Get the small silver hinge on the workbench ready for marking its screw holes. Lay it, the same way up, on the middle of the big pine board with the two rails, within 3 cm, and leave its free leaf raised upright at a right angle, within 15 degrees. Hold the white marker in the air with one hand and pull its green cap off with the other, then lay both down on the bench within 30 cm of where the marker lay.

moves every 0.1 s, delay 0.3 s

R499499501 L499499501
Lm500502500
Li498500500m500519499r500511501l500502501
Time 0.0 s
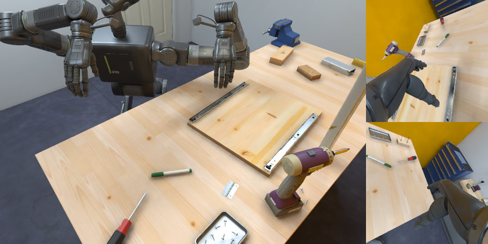C542 R424607422500600500494500400096t515488623i521606624m504606625r487607622l472604602e351579464 L533616449500600500506500600096t515512623i521394624m504394625r487393622l472396602e565627512

Li496500500m500544485r500542494l502524507
Li495500500m502554462r502563467l506554496
Lm502539457r503549448l507560468
Li498500500m502516471l505536455
Ll501509466
Lm500501494l500499485
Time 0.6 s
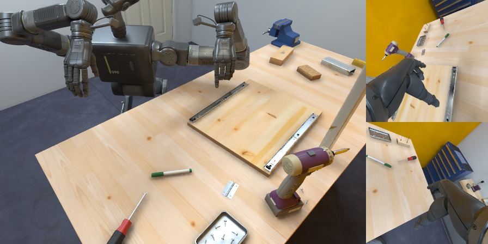C542 R424607422500600500494500400096t515488623i521606624m504606625r487607622l472604602e351579464 L533616449500600500506500600076t515512623i516395624m505449598r489452601l476440605e565627512

L499498501i500501500m500500495r500499495l500499494
L499500493500498500500t500494502i500506502
L500503481500495500500t500489501i500511501
L501508466499491500500t500489501i500515498
L501511454499488499500t500490499i500511495
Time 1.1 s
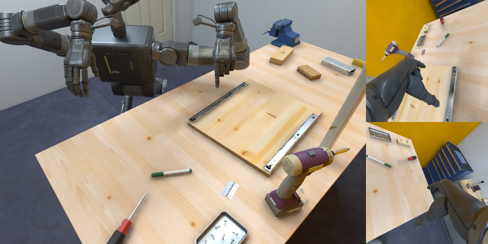C542 R424607422500600500494500400096t515488623i521606624m504606625r487607622l472604602e351579464 L533616449500600500506500600071t515512623i515396624m506457575r490460568l479461560e565627512

L501514447499484499500t500491495i500510488
L501514446499482499500t500489489i501511485
L501514447498481500500t501489484i501511489
L501514448498480500500t501490487i501510495
L502515449498480500500t501489493i501509499e483462473
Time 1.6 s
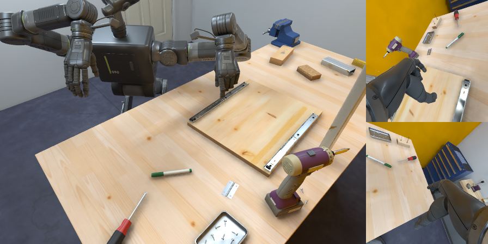C542 R425607421500600500494500400096t515488623i521606624m504606625r487607622l472604602e351579464 L534620432501600500491500600045t515496623i515415619m506457574r490460566l479461560e564617511

L501515450498480499500t501490497e480467468
L501516451498480499500t501489499i501506499
L501517451498479500500t499499499i500504498
L501518451498480500500t500491496i502513493m500500497r500500497l500500498
L501519450498480500500t500503500i500501500m500500501r499500500l501500500
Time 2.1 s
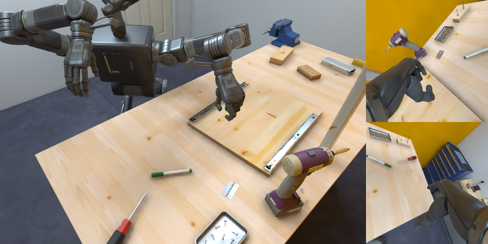C542 R424607422500600500494500400096t515488623i521606624m504606625r487607622l472604602e351579464 L536628407501600500460501591019t517478607i517431608m506457574r490460566l479461560e558598500

L501522450498480499500t500499501m500500501r500500501l500500501
L501525449499480499500t501498500i500501501m500500501r500500501l500500501
L501528451499482499500t502485495i503513494m500500497r500500497l500500498
L500531453498484500500t500499500i500500501m500499500r500499500l501500500
L500533460498488500500i498493503m500500501r500500501
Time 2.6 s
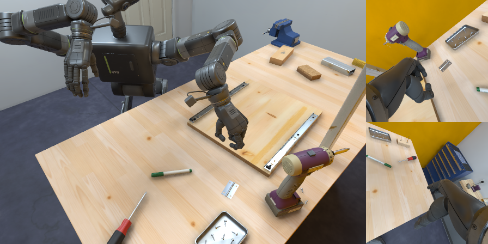C542 R424607422500600500494500400096t515488623i521606624m504606625r487607622l472604602e351579464 L537638383502600499432502573011t517473606i518437606m506457574r490460566l479461559e542588478

L500533470t499507503m500500502l500500501
L500529482499497500500
L500524491
L499515497
hold
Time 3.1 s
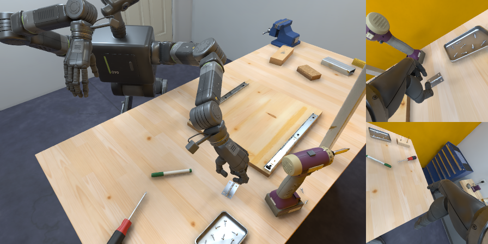C542 R424607421500600500494500400096t515488623i521606624m504606625r487607622l472604602e351579464 L538653361503600499417503556008t517469606i518437607m506457574r490460566l479461559e525597456

hold
hold
hold
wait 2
L499497502
hold
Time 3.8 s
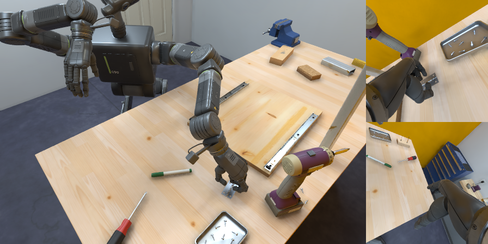C542 R424607422500600500494500400096t515488623i521606624m504606625r487607622l472604602e351579464 L539661359503600498416504555010t517471606i518436608m506457574r490460566l478461559e523602453

L499497502
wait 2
L501502503
L504509505
L505514505
L502513503
L500509502
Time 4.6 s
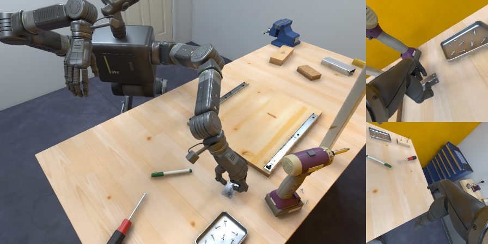C542 R424607422500600500494500400096t515488623i521606624m504606625r487607622l472604602e351579464 L539661359503600498416504555010t517471606i518436608m506457574r490460566l478461559e523601453

L499505502
L499503502
hold
Lt500501501
L500502501i500500501
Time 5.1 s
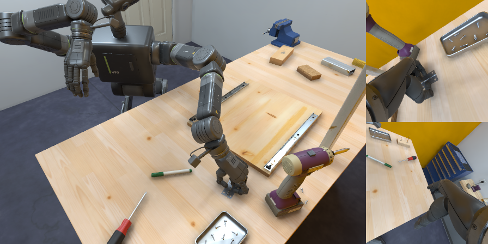C542 R424607422500600500494500400096t515488623i521606624m504606625r487607622l472604602e351579464 L540666360503600498416504555009t517470606i518436607m506457574r490460566l478461559e525603453

Lt500501502
hold
Lt500501502
hold
Li499499501
Lt500498501i500502500
L499502501501500499500t500496501i500505501
L499501502
Lt500497500i500505500
L499501502i500501500
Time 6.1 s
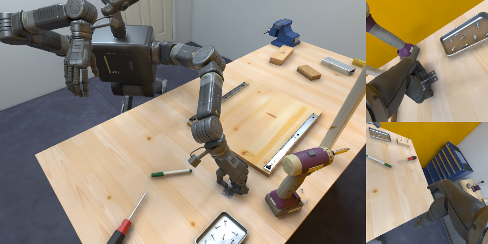C542 R424607422500600500494500400096t515488623i521606624m504606625r487607622l472604602e351579464 L540666360503600497416504555009t517470606i518436608m506457574r490460566l478461559e525603453

Lt500498500i500499500
hold
Lt500498501
L500500501t500498501
R499499501 Lt500498501
Lt500498500
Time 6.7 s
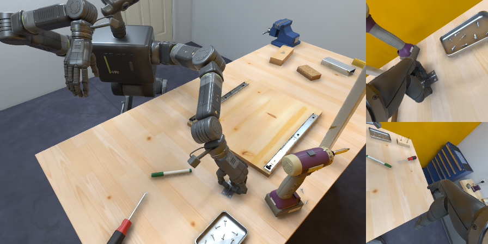C542 R424607422500600500494500400096t515488623i521606624m504606625r487607622l472604602e351579464 L540666360503600498416504555001t517464606i518440607m506457574r490460566l478461559e524603453

L499501501
Lt500498500
Lt501499499i501504499
Lt502490494i502512494m500500497r500500498l501500498
Lt503483487i504518488r500500497
Lt503481487i504517488m500500497r500500497l501500497
Lt503480486i504519487m500500497r500500497
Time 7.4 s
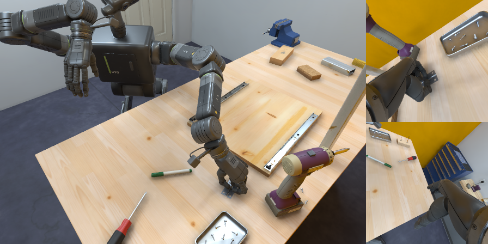C542 R424607422500600500494500400096t515488623i521606624m504606625r487607622l472604602e351579464 L540666360503600498416504555000t517461606i519441607m506457574r490460566l478461559e524603453

Lm500500497r500500497l501500497
Lm500500497r500500497
Lt503480485m500500497r500500497l500500498
L499501501m500500497r500499497l500500498
hold
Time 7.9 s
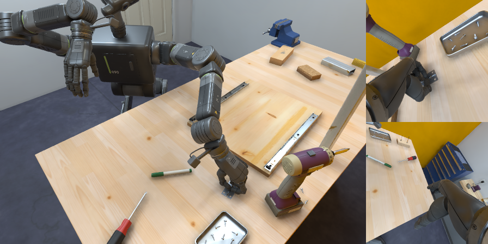C542 R424607422500600500494500400096t515488623i521606624m504606625r487607622l472604602e351579464 L540666360503600498416504555000t518460605i519444607m506456569r490460561l479461556e524603453

Lm500500497r500499498l500499498
L499498502
L499494502
L500488504500501500500m500499499r499499499l500499499
L501480508500503500500
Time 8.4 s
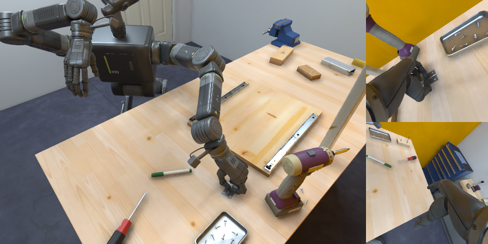C542 R424607422500600500494500400096t515488623i521606624m504606625r487607622l472604602e351579464 L540666360503600498416504555000t518460605i519444607m506456565r490459558l479461552e524603453

L502476514500506500500
L504475519500511500500i504519486r500498499l500499500
L505479524500515500500
L506482528500518500500
L506486530500520500500
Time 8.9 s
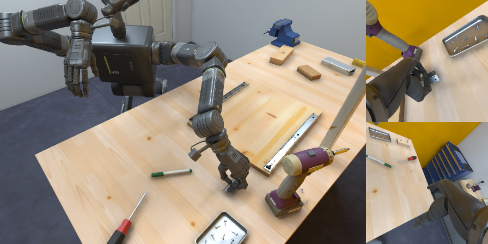C542 R424607422500600500494500400096t515488623i521606624m504606625r487607622l472604602e351579464 L541660362503600498418504558000t518460606i519444607m506455563r490458556l478459551e527599457

L506489530500521501500
L506492529500521501500
L506494529500521500500
L506496531500521500500
L506498533500520500500
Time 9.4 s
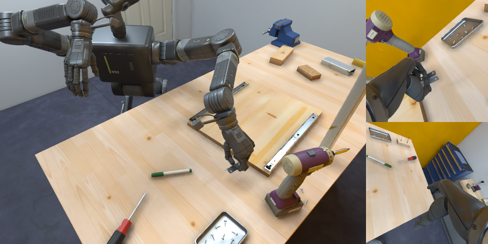C542 R424607422500600500494500400096t515488623i521606624m504606625r487607622l472604602e351579464 L544653375503600497439504579000t517460606i519444607m506455563r490457556l478458551e543595474

L507502533500519501500
L507506532500517500500
L506511528500513500500
L504516522500507500500
L503517513501503500500
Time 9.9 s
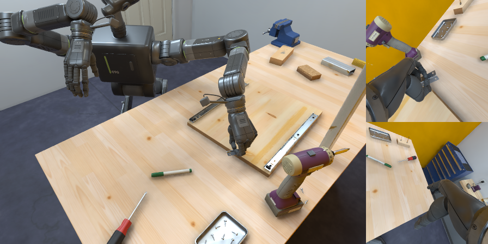C542 R424607422500600500494500400096t515488623i521606624m504606625r487607622l472604602e351579464 L546652388501600496466504594000t517460606i519444607m506455563r490457556l478458551e557604492

L501514505
L500509499
L500506499
L500503499
hold
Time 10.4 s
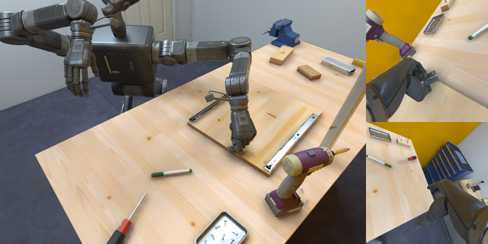C542 R424607422500600500494500400096t515488623i521606624m504606625r487607622l472604602e351579464 L549659398501600496481504598000t517460606i519444607m506455563r490457556l478458551e562613501

L499499501
hold
hold
hold
Lt502489493i502511494
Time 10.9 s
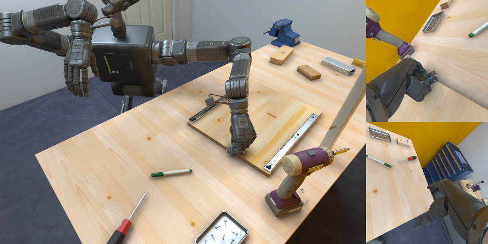C542 R424607422500600500494500400096t515488623i521606624m504606625r487607622l472604602e351579464 L549661398501600497481503598000t517460606i519444607m506455563r490457556l478458551e562613500

Lt501500500i500501500
Lt500501500i500499500
Lt500502500i500498500
Lt500503500i500497500
Lt500506500i499495500m500501504r500502504l500501503
Lt500506500m500502507
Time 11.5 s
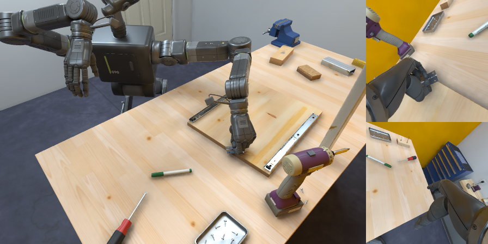C542 R424607422500600500494500400096t515488623i521606624m504606625r487607622l472604602e351579464 L549661398501600497481503598000t518460606i519444607m506455563r490457556l478458551e562613500

Lm500502507r500502507l501502506
L499497501t500502501i500499501m500500506r500500504l501501503
L499495501m500499504r500500504l500500503
Lm500500502l500500502
L499496501m500499502r500500502
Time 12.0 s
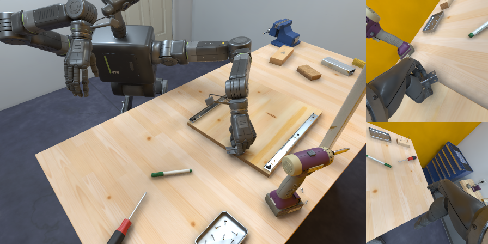C542 R424607422500600500494500400096t515488623i521606624m504606625r487607622l472604602e351579464 L549661398501600497481503598005t517467606i518438607m506458570r490459562l478460556e562613500

Lr500500502
Ll501500501
Lr500501501
L499498501501501500500t500503500i499498500
L496496500506505501500t500508500i499492499l500501501
L493493499513509502500t499513501i498487499
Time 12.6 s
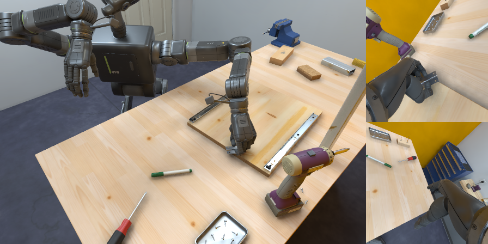C542 R424607422500600500494500400096t515488623i521606624m504606625r487607622l472604602e351579464 L549660398501600497481503598006t517468607i518438608m506456574r490459566l478460559e562613500

L490492498517508502500t498516504i498484504
L490492499518504502500t497513507i498487508
L490495501517501501500t498508505i499492506
L492498502515500501500t499504503
L494503502509500500500
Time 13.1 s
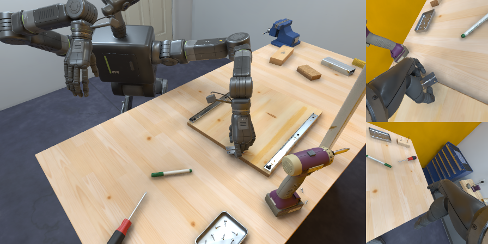C542 R424607422500600500494500400096t515488623i521606624m504606625r487607622l472604602e351579464 L547659397499599511490489599026t516481608i516425609m506456574r490460566l479461560e558606494

L496505503504500500500
L498506504
L499504506
L499502507
L499500507
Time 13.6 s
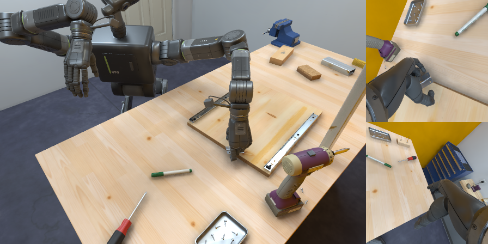C542 R424607422500600500494500400096t515488623i521606624m504606625r487607622l472604602e351579464 L544659398497595531491469595039t515490614i515417615m506456574r490460566l479461560e552601485

L499498506
L499497506
L499495504
L499493502
L499490501
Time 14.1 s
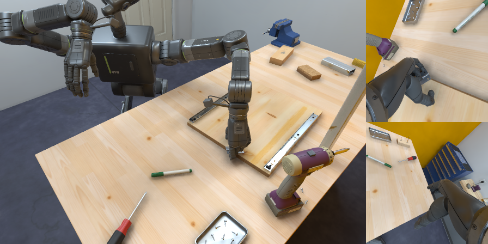C542 R424607422500600500494500400096t515488623i521606624m504606625r487607622l472604602e351579464 L543661401497595530491469595039t515490614i515417615m506456574r490460566l479461560e554602487

L499489501
L500489502
L501490504
L502492505499500500500
L503494506498500500500
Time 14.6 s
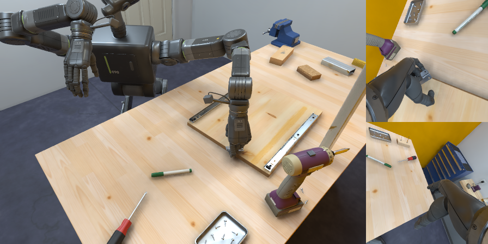C542 R424607422500600500494500400096t515488623i521606624m504606625r487607622l472604602e351579464 L543657402497595530491469595039t515490614i515417615m506456574r490460566l479461560e554601488

L503496506497500500500
L503498505
hold
L500499502499500500500
hold
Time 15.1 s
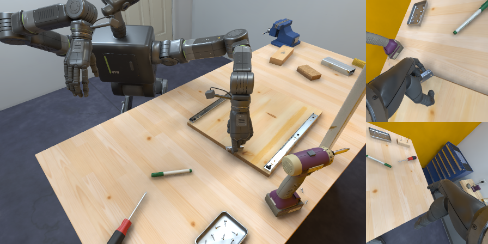C542 R424607422500600500494500400096t515488623i521606624m504606625r487607622l472604602e351579464 L545655403497596528491472596039t515490614i515417615m506456574r490460566l479461560e556602491

L499498501
hold
hold
L500499498498500499500t501495493i501505493
L502500496495500499500
L503501493491500499500t501495495i501504495
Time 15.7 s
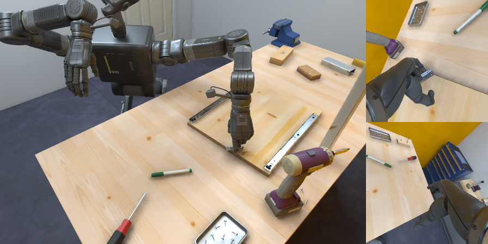C542 R424607422500600500494500400096t515488623i521606624m504606625r487607622l472604602e351579464 L545655404497596527491473596039t515490614i515417615m506456574r490460566l479461560e556602492

L504502493488499499500t501496498i500504499
L504504492486499499500t501496499i500504500e509517511
L504505493486499499500t501495499i501505499e509518511
L503506494488500499500i501505500e508518511
L502504495490500499500t500497500i500505500
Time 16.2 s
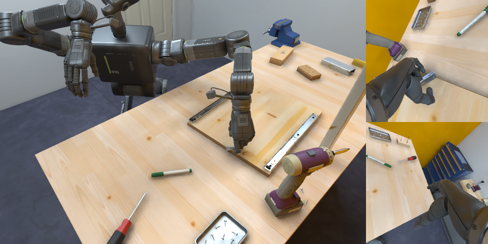C542 R424607422500600500494500400096t515488623i521606624m504606625r487607622l472604602e351579464 L547656401499599517490483598029t516483607i516423608m506456574r490460566l479461560e558605494

L501504497493500499500t500498500i500505500
L501502498496500500500i500505500
L500501499498500500500t501497500i501505500
L500500500t501497500i501505500
Lt501496500i501505500
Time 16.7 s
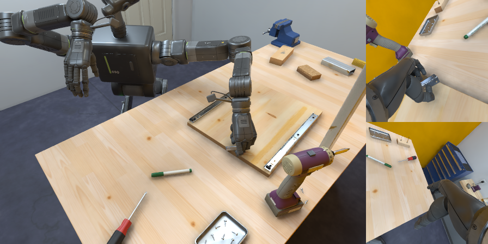C542 R424607422500600500494500400096t515488623i521606624m504606625r487607622l472604602e351579464 L549659397500600499490501599019t517477606i517431608m506456574r490460566l479461560e561612499

Lt500496500i500505500
Lt500496500i500505500
Lt500496500i500505500
Lt500496500i501505500
Lt500496500i501505500
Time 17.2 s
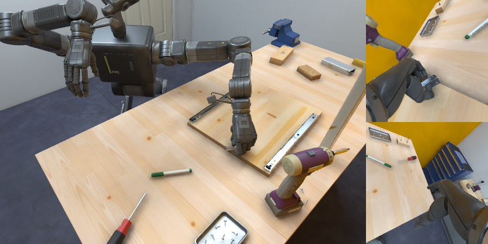C542 R424607422500600500494500400096t515488623i521606624m504606625r487607622l472604602e351579464 L549660396500600497490503599010t518473606i518439608m506456574r490460566l479461560e561612499

Lt500496500i501505500
Lt500496500i500504500
Lt500496500
Lt500496500
Lt500496500
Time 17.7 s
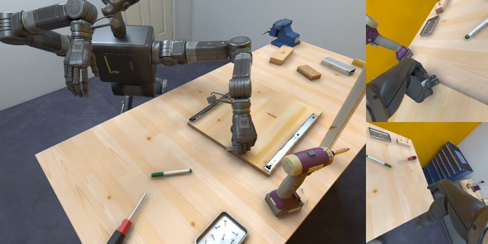C542 R424607422500600500494500400096t515488623i521606624m504606625r487607622l472604602e351579464 L549660396500600497490503599000t517466607i519447608m506456574r490460566l479461560e561612499

Lt500500499i500502499
Lt500497497i501505497m500500499r500500499l500499499
Lt501494496i502508495m500500497r500500497l501500497
Lt501493496m500500497l501500497
Lt501492496i501507495m500500497r500500497l501499497
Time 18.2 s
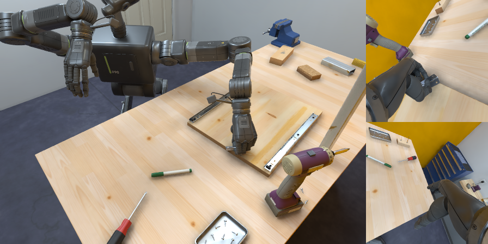C542 R424607422500600500494500400096t515488623i521606624m504606625r487607622l472604602e351579464 L549660396500600497490503599000t517462607i519448608m506456574r490460566l479461560e561612499

Lm500500497r500500497l501500497
L500495503m500500497r500500497l500500498
L501490505i498507496m500500497r500500497l500500498
L504485510500501500500
L508484516500504500500t503493496m500500497r500499497l500499498
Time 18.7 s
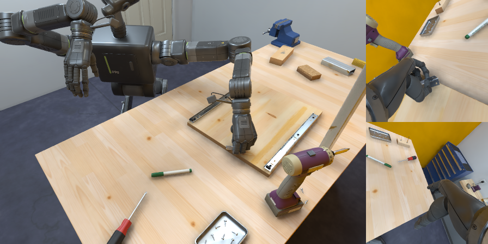C542 R424607422500600500494500400096t515488623i521606624m504606625r487607622l472604602e351579464 L549660396500600497490503599000t518462606i522450607m506456570r490460562l479460556e561612499

L512485521499509500500
L514488524499515500500m500500497l500499498
L514491523499518500500m500499498r499499499
L513493522500520500500
L512494521499520501500
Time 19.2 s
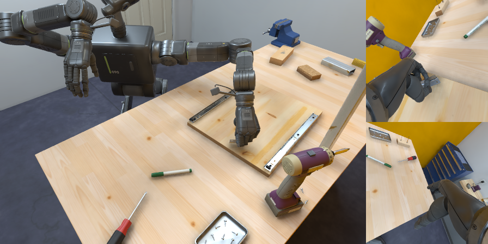C542 R424607422500600500494500400096t515488623i521606624m504606625r487607622l472604602e351579464 L552654401500600497495503600000t517462606i519450608m507456565r490459558l479460553e563617504

L511495520499520501500m500500499r500499499l500499499
L511496520499519500500
L511496519500519500500
L510497519500519500500
L510497518500520500500
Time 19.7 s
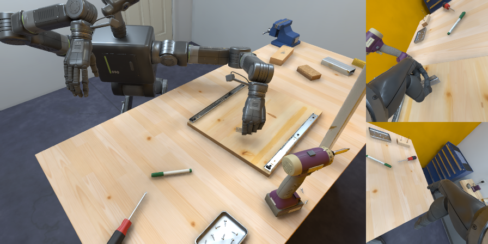C542 R424607422500600500494500400096t515488623i521606624m504606625r487607622l472604602e351579464 L558652412498600495527505596000t518462606i519450608m507455563r490458557l478459551e565627511

L510497518499520500500
L511498518499520500500
L511499519499519500500
L511499519500519500500
L510499520500519500500
